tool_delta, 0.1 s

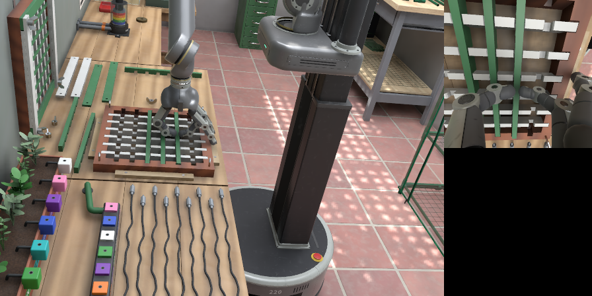R -32 788 1277, 4 100 0, 99 -4 10, 5, tips 0 -17 158, 30 108 169, 0 11 160, -30 108 169. Base. Camera 1600, 7 54 84, 99 -13 0

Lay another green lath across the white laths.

R506500488501500502506t500498500i500501501m500505500r500501501 B500500500
